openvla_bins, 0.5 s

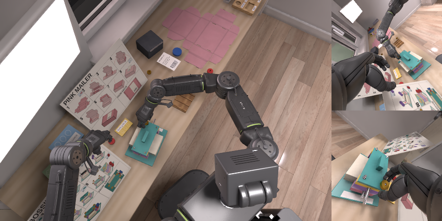R -94 56 1128, -6 43 90, -62 69 -37, 34, tips 13 16 104, 20 62 106, 5 63 105, -8 33 55, -18 33 50. L -229 130 865, -2 39 92, -49 80 -35, 40, tips 12 -13 104, 20 -66 105, 6 -66 105, -8 -34 55, -18 -33 50. Base. Camera 1178, 2 -38 -92

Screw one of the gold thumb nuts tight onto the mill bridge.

128 128 128 128 128 128 61 128 134 128 128 122 127 128 121 127 128 128 128 128 128 128 128 128 128 128 128 128 126 128 128 128 128 128 128 128 128 128 128 128 128 128 128 128 128 128 128
